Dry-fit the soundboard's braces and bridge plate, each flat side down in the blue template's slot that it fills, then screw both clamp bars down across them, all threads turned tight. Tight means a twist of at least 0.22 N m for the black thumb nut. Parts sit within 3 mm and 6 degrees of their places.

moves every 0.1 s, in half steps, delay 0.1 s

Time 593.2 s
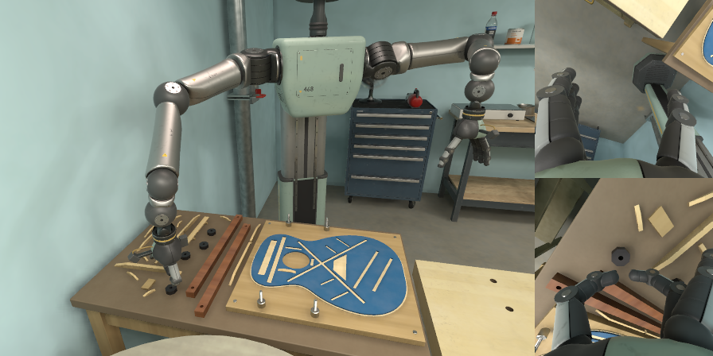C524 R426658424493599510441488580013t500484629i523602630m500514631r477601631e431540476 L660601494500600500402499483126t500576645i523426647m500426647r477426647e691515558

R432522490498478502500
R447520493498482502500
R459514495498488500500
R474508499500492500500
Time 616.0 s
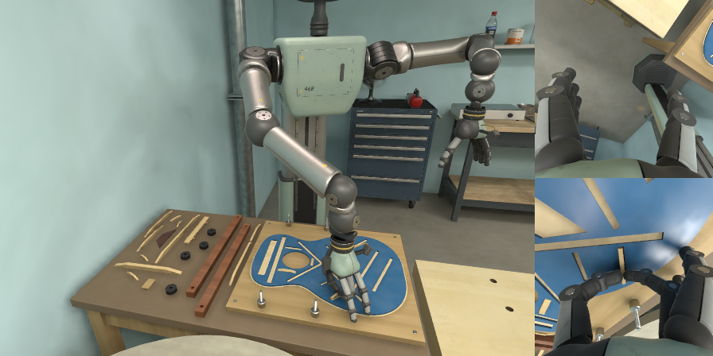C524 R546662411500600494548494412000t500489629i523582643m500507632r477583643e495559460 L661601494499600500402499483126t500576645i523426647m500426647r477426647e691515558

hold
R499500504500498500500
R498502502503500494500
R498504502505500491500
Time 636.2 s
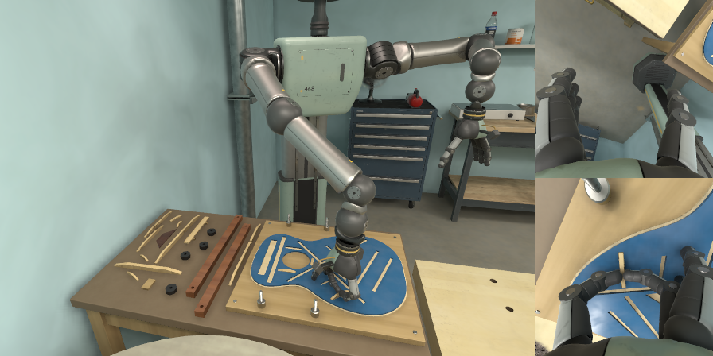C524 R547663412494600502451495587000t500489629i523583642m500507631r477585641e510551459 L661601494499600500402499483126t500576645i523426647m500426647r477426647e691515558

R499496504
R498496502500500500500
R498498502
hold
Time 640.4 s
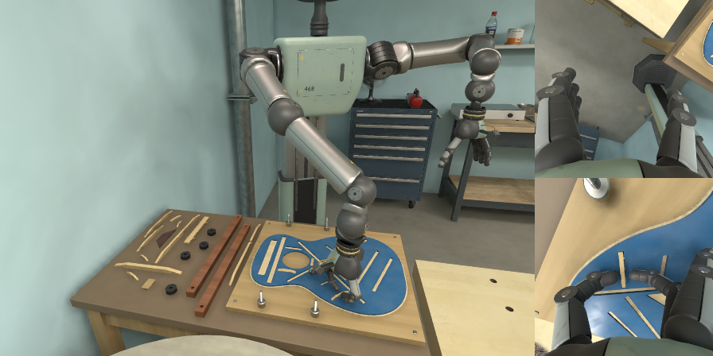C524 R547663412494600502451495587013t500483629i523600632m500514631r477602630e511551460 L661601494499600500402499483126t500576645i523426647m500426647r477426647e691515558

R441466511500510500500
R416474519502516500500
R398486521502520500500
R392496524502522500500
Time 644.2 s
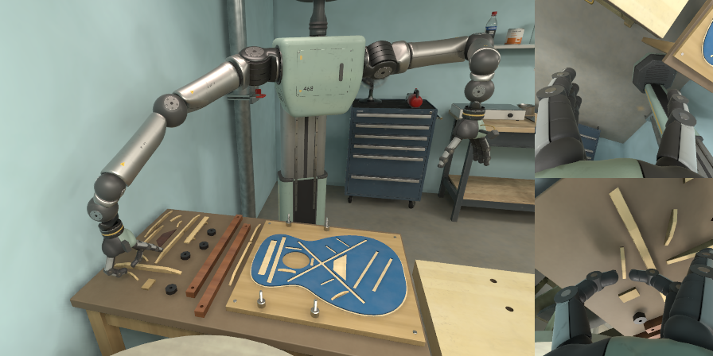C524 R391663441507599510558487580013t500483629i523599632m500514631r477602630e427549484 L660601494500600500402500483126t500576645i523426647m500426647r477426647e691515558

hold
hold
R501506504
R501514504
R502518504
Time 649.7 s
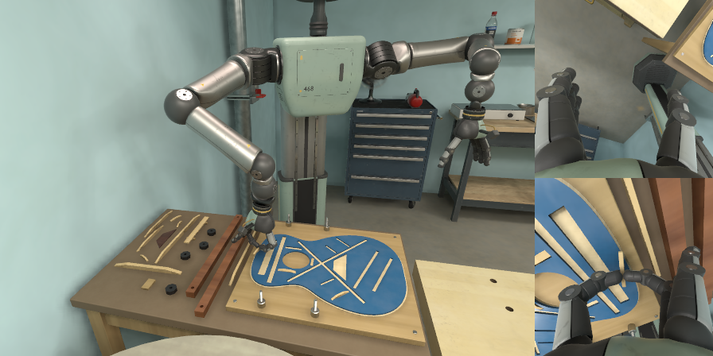C524 R496659461490599506413488548000t500489629i523587641m500507631r477584643e444545468 L661601494500600500402500483126t500576645i523426647m500426647r477426647e691515558

R601500521500452498500e593514456
R603500521500452498500e603506457
R603498521500452500500e608504462
R599498522500452500500
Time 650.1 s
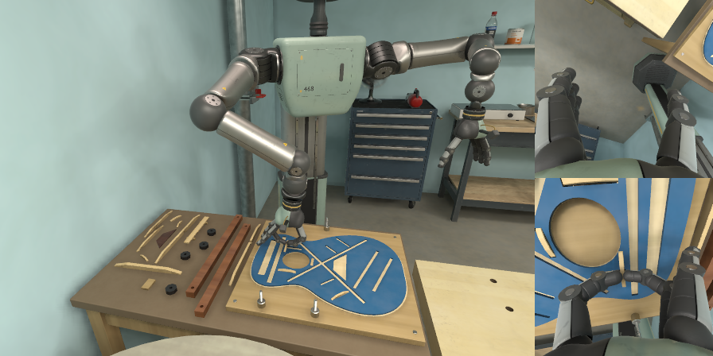C524 R516659465489599502402489519000t500489629i523587641m500507631r477584643e459547461 L661601494500600500402500483126t500576645i523426647m500426647r477426647e691515558

R601498521500452500500
R599500522500452500500
R601500521500450498500
R597498520498452498500
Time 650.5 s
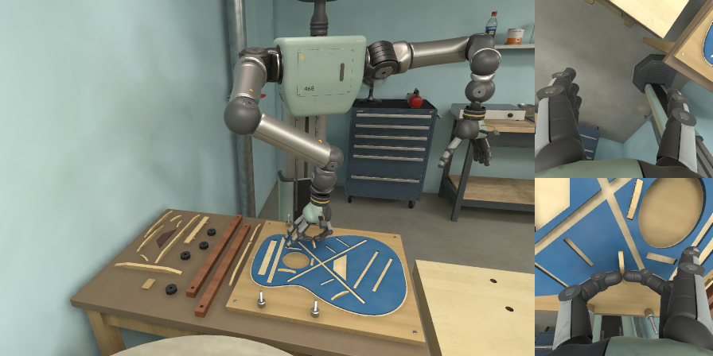C524 R538659469489599498402488482000t500489629i523587641m500507631r477584643e482549456 L661601494499600500402499483126t500576645i523426647m500426647r477426647e691515558

R589498519498456500500
R579498518500462500500
R566498516500468500500
R552498512500476498500
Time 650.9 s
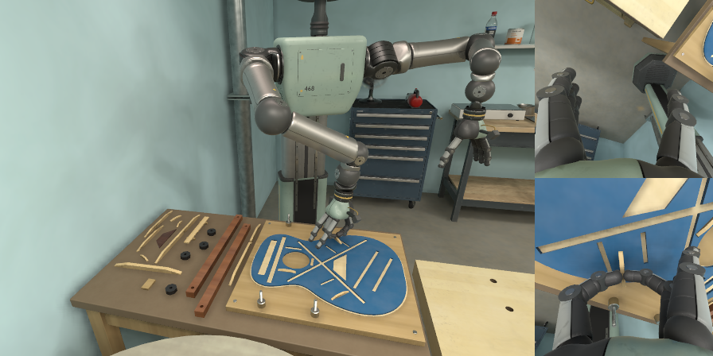C524 R559659473490599494414488450000t500489629i523587641m500507631r477584643e506550458 L661601494499600500402499483126t500576645i523426647m500426647r477426647e691515558

R537500509500484498500
R523500505500492498500
R508498503500496500500
R502498502
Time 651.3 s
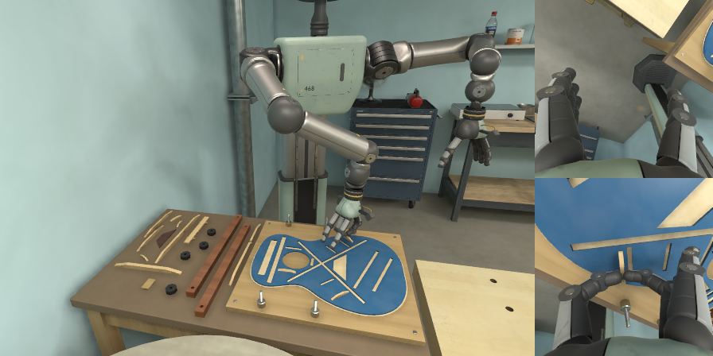C524 R565659475491599493418488443000t500489629i523587641m500507631r477584643e511550460 L661601494499600500402499483126t500576645i523426647m500426647r477426647e691514558

hold
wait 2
R496498502
R492500501
hold
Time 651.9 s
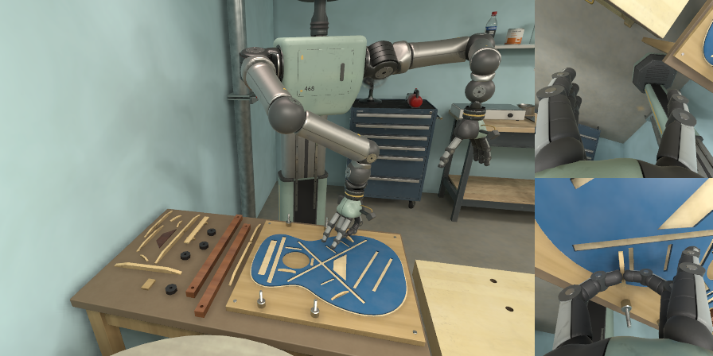C524 R565659475491599493418488443000t500489629i523587641m500507631r477584643e511550460 L661601494499600500402499483126t500576645i523426647m500426647r477426647e691515558

hold
R498498502
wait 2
R492500499502500500500
R487502496506500499500
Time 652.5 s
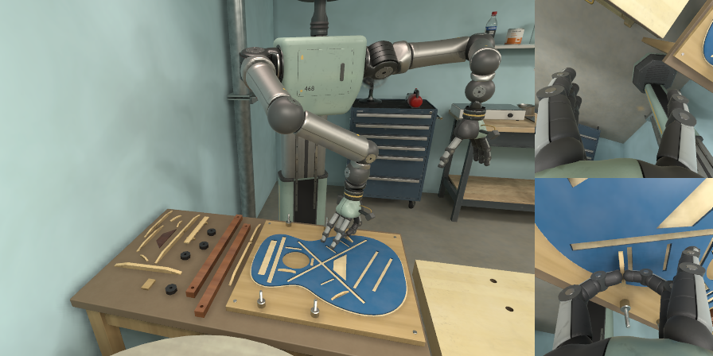C524 R564659475491599493418489443000t500489629i523587641m500507631r477584643e510550459 L661601494499600500402499483126t500576645i523426647m500426647r477426647e691515558

R485502494506500499500
R487502494504500499500
R489504495
R492506499
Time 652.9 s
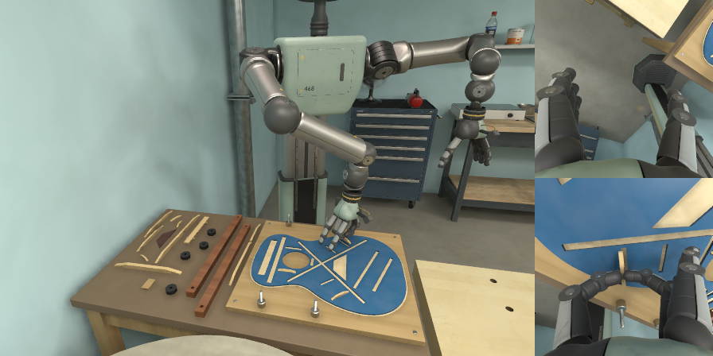C524 R562660473491600497418491443000t500489629i523587641m500507631r477584643e508550459 L661601494499600500402499483126t500576645i523426647m500426647r477426647e691515558

R496504502
hold
hold
hold
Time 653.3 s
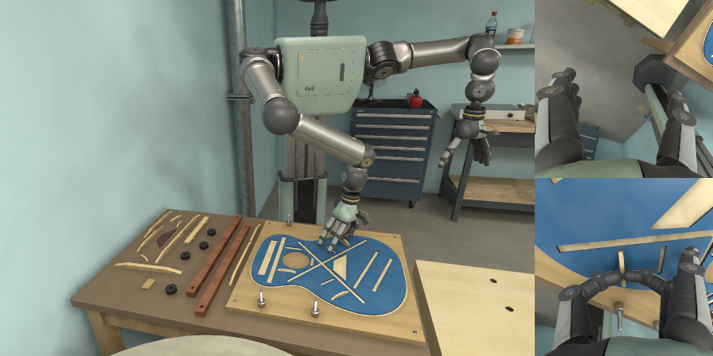C524 R562661473491600497418491443000t500489629i523587641m500507631r477584643e507550459 L661601494499600500402499483126t500576645i523426647m500426647r477426647e691515558

R498502502
R498504502
R498504500502500502500
R498500500504500503500
hold
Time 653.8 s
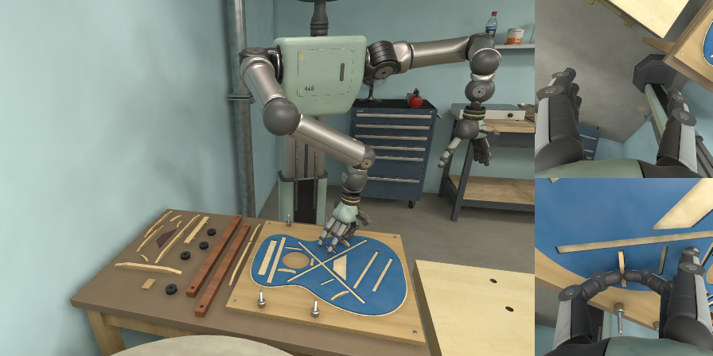C524 R562662473490600497418491443000t500489629i523587641m500507631r477584643e508551459 L661601494499600500402499483126t500576645i523426647m500426647r477426647e691515558

R498498500498500500500
R498502500494500497500
R496502502491500493500
R496502502
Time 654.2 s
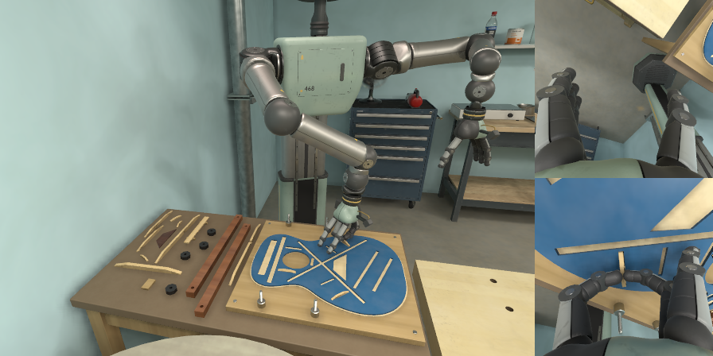C524 R562662472490599497418490443000t500489629i523587641m500507631r477584643e508551459 L661601494499600500402499483126t500576645i523426647m500426647r477426647e691515558

hold
hold
hold
hold
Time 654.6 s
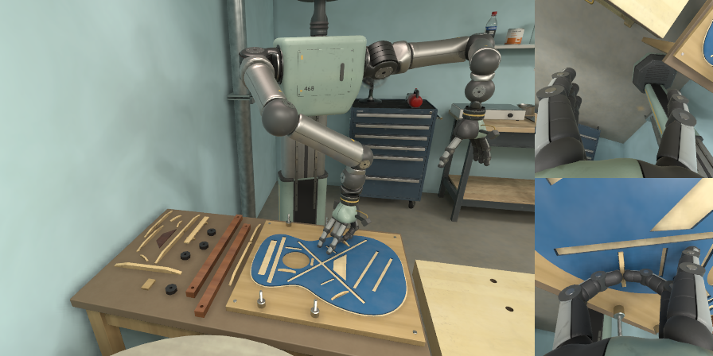C524 R562663472492600494418490443000t500489629i523587641m500507631r477584643e507551459 L661601494499600500402499483126t500576645i523426647m500426647r477426647e691515558

Rt500502499i500503498m500496498r500499500
Rt500501499i500501499m500499499
Rt500499500i500501500m500501500r500501500
Rr500501500
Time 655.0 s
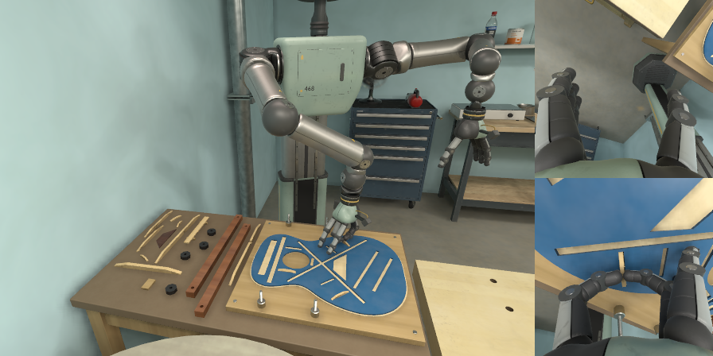C524 R562663473492600495418491443000t500489629i523586642m500507631r477582643e507551459 L661601494499600500402499483126t500576645i523426647m500426647r477426647e691515558

Rt500498500i500502499m500502500
Rt500496500i500507495m500505500r500507496
Rt500495500i500510493m500507500r500512492
Rt500497500i500508494r500512492
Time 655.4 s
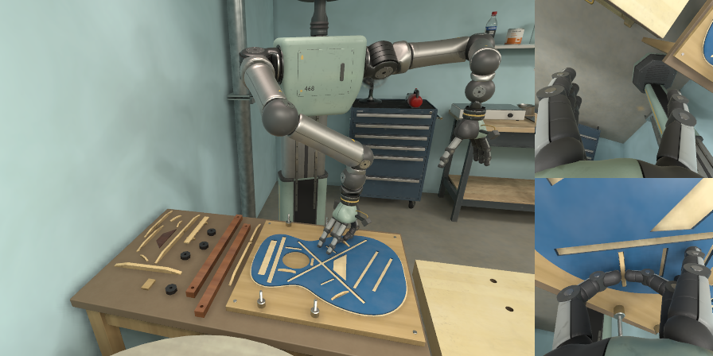C524 R562663472492600495418491443007t500486629i523591638m500511630r477589640e507551459 L661601494499600500402499483126t500576645i523426647m500426647r477426647e691515558

Ri500508494r500510492
Ri500507494r500509493
hold
Ri500504496
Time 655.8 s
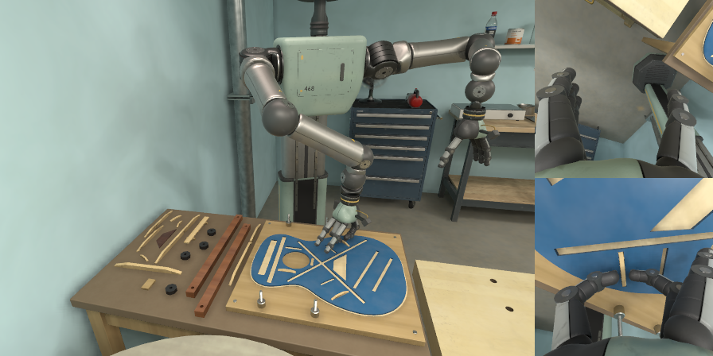C524 R562663472492600495418491443012t500484629i523600632m500514631r477600632e507551459 L661601494499600500402499483126t500576645i523426647m500426647r477426647e691515558

Rr500501499
Ri500504496
Ri500504496
R496496502i500504496r500502498
R492484503500502500500
R485472506500506500500
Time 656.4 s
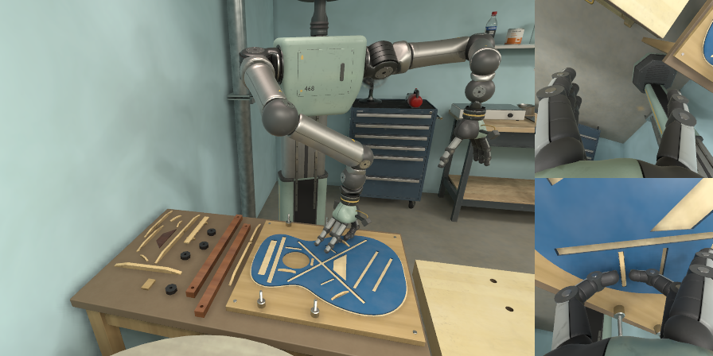C524 R562662473492600495418491443012t500484629i523599632m500514631r477600631e507551459 L661601494499600500402499483126t500576645i523426647m500426647r477426647e691515558

R459470509500522500500
R431472515500540500500
R411482517498556502500
R402492518498566502500e423498494
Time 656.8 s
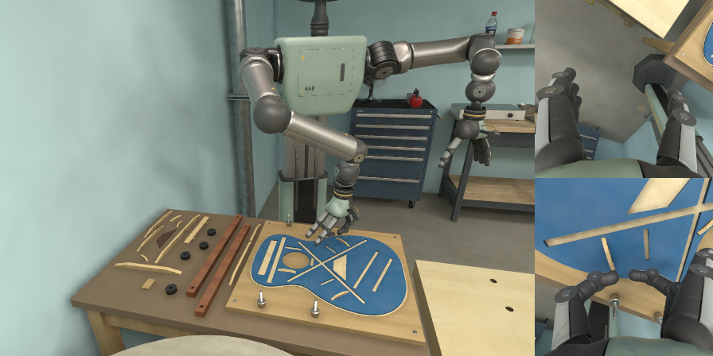C524 R551656475491600496408490462012t500484629i523599633m500514631r477600631e495549456 L661601494499600500402499483126t500576645i523426647m500426647r477426647e691515558

R398496519500572502500i500504496e423482494
R399496517500572502500e417482498
R400498519501572504500
R400500519502572504500
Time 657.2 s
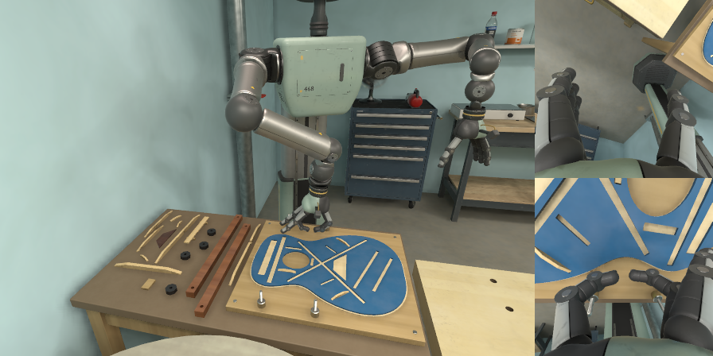C524 R532655478489599501401489507012t500484629i523599633m500514631r477600631e481546456 L661601494499600500402499483126t500576645i523426647m500426647r477426647e691515558

R398500519502572502500i500504496
R399500517500572502500
R398500519500572502500
R398498519502572502500
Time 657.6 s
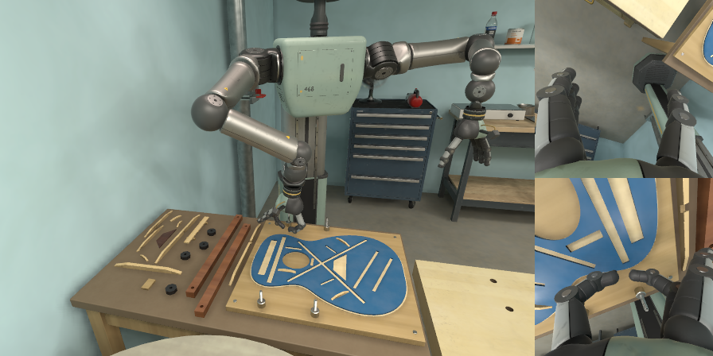C524 R511655481489599508419487557012t500484629i523598633m500514631r477600631e457547462 L661601494499600500402499483126t500576645i523426647m500426647r477426647e691515558

R400498519502572502500i500504496
R400500521502570502500
R398500525502570500500
R399498529502572500500
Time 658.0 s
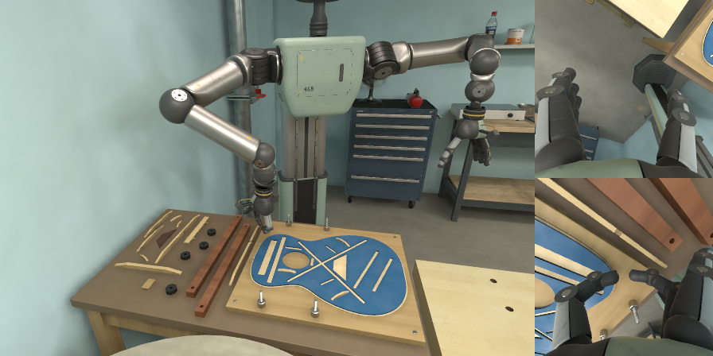C524 R490655485494599514461484591012t500484629i523598633m500514631r477601631e432544476 L661601494499600500402499483126t500576645i523426647m500426647r477426647e691515558

R399498533502572500500i500504496
R402500535502572500500
R402500539502572500500
R406500540502572500500i500507494
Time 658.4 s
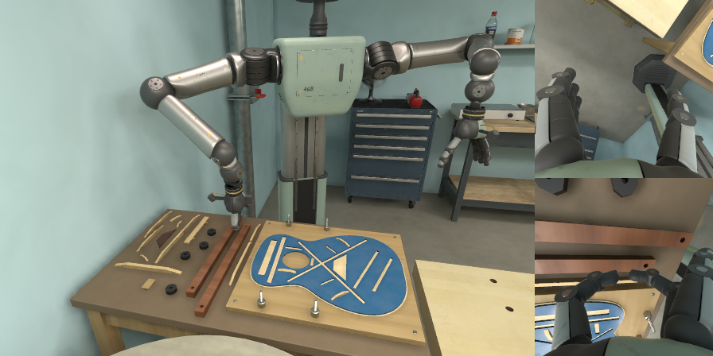C524 R468655491503598517513483598012t500484629i523598633m500514631r477601631e412537500 L660601494499600500402499483126t500576645i523426647m500426647r477426647e691515558

R405500542502572500500
R405500544502572498500i500504496
R407500546502570498500
R407504546502570498500
